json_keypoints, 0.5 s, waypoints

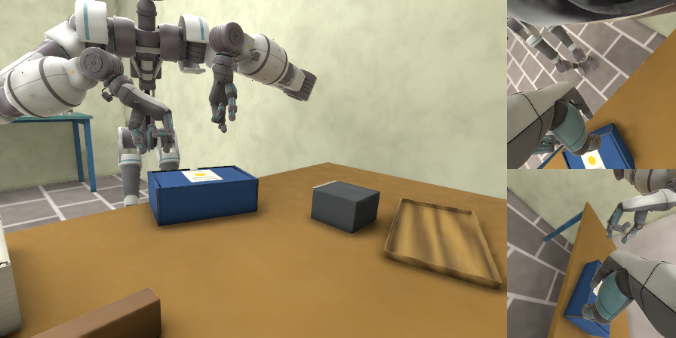R 597 -32 138, 47 0 -88, 1 100 0, 23, tips 21 28 153, 23 88 154, 8 55 93. L 571 182 205, 66 -5 -75, 75 18 64, 22, tips 21 -28 153, 22 -88 154, 9 -54 93. Base. Camera 1409 -100 276, -89 40 -24, 40 92 4
{"right": {"points": [540.1, -31.7, 243.8, 596.9, -53.7, 138.2, 597.3, -10.6, 138.2], "thumb": [21.4, 27.8, 153.2], "index": [22.5, 88.0, 154.3], "middle": [8.4, 54.5, 93.0]}, "left": {"points": [492.4, 188.9, 294.8, 587.2, 186.3, 218.3, 555.6, 178.6, 191.1], "thumb": [21.0, -28.3, 152.9], "index": [22.2, -88.1, 154.3], "middle": [8.7, -54.0, 93.0]}, "base": [0.0, 0.0, 0.000]}

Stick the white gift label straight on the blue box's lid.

{"right": {"points": [537.3, -42.4, 260.1, 593.5, -64.7, 154.1, 593.8, -21.4, 154.1], "thumb": [21.2, 27.9, 153.2], "index": [22.1, 87.7, 154.1]}, "left": {"points": [492.3, 188.9, 294.7, 587.2, 186.5, 218.3, 555.4, 178.7, 190.9], "thumb": [21.1, -28.0, 153.0], "index": [21.7, -88.2, 154.2], "middle": [8.6, -54.0, 93.1]}, "base": [0.0, 0.1, 0.000]}
